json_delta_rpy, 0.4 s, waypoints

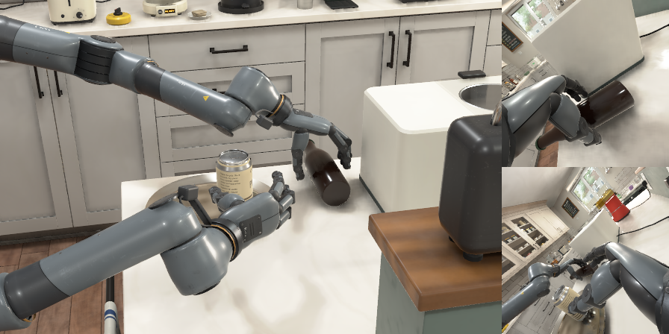R 600 -242 143, 0 99 -12, 100 0 4, 86, tips 17 -5 123, 28 98 125, 6 98 124, -17 98 121. L 791 -11 44, 19 -8 -98, -98 0 -19, 78, tips 17 1 124, 28 -94 124, 6 -94 125, -17 -95 121. Camera 450 -1203 681, 14 88 -46, 98 -17 -3

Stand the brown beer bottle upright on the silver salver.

{"right": {"position": {"x": -0.1, "y": 0.1, "z": 0.1}, "thumb": {"thumb_x": 0.1, "thumb_y": 0.0, "thumb_z": 0.0}, "index": {"index_x": -0.4, "index_y": 0.0, "index_z": 0.0}, "middle": {"middle_x": 0.0, "middle_y": 0.2, "middle_z": 0.0}, "ring": {"ring_x": 0.3, "ring_y": 0.2, "ring_z": 0.0}}, "left": {"position": {"x": 1.2, "y": 0.1, "z": -10.7}, "rotation": {"roll": -0.1, "pitch": -0.1, "yaw": 0.0}, "grip": 0.65, "thumb": {"thumb_x": 0.1, "thumb_y": -8.6, "thumb_z": 0.0}, "index": {"index_x": -1.2, "index_y": 7.6, "index_z": 0.0}, "middle": {"middle_x": 0.0, "middle_y": 8.8, "middle_z": 0.0}, "ring": {"ring_x": 0.3, "ring_y": 8.6, "ring_z": 0.0}}}
